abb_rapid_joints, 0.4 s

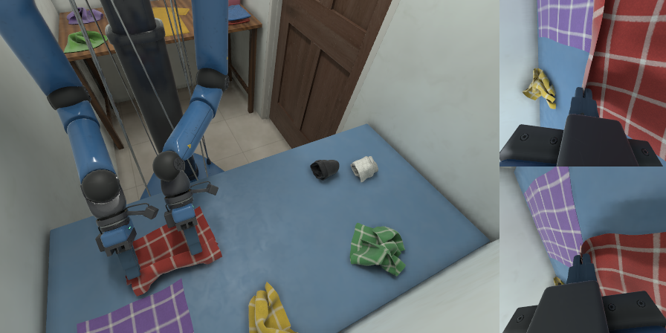R joints -13 -6 96 -10 -45 104, 547 -139 805, 71 4 -70, -70 -3 -72, 3. L joints -35 2 88 -32 -55 -42, 540 16 807, 71 4 -70, -70 -4 -71, 2. Torso joints 699. Base. Camera 786 62 1444, -57 22 -79, 33 94 2
T_ROB_R: MoveAbsJ [-12.6,-6.2,96.1,-9.7,-45.0,103.7], vmax, fine, tool0;
T_ROB_R: g_MoveTo 2.6;
T_ROB_L: MoveAbsJ [-34.6,1.7,88.0,-31.9,-55.3,-42.1], vmax, fine, tool0;
T_ROB_L: g_MoveTo 2.0;
Set_torso [699.4];
Set_base [0.0,0.0,0.0];

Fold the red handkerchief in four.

T_ROB_R: MoveAbsJ [-20.0,-4.0,95.5,-15.6,-49.5,112.7], vmax, fine, tool0;
T_ROB_R: g_MoveTo 5.7;
T_ROB_L: MoveAbsJ [-28.4,-1.9,93.2,-26.6,-54.4,-50.2], vmax, fine, tool0;
T_ROB_L: g_MoveTo 5.2;
